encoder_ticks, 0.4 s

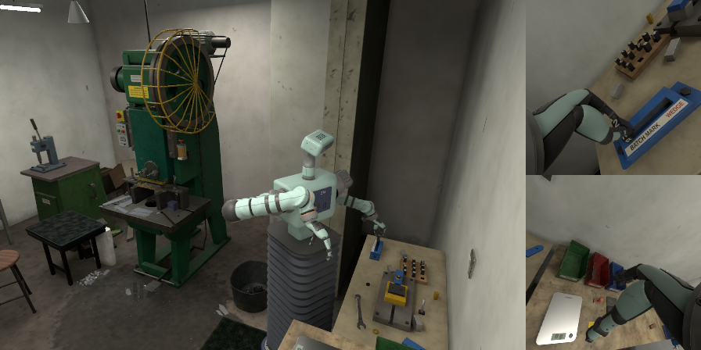R joints 74 92 -45 116 -122 96 -163, 430 -317 1374, 1 0 -100, 100 0 1, 81, tips 13 -10 103, 18 89 104, 3 90 105. L joints -54 20 35 115 64 -50 6, 69 544 954, 0 0 -100, -86 -51 0, 5, tips 13 -27 104, 13 -50 106, 5 -37 54. Torso joints 443. Base. Camera 1184 -1066 2083, -78 51 -37, 55 83 0
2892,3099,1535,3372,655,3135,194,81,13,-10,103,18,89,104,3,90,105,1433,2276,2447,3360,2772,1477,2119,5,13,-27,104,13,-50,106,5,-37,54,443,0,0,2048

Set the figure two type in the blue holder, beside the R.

2892,3099,1535,3373,655,3135,194,81,13,-10,103,18,89,104,3,90,105,1463,2251,2431,3322,2725,1506,2101,0,13,-33,102,14,-43,103,6,-37,54,443,0,0,2048
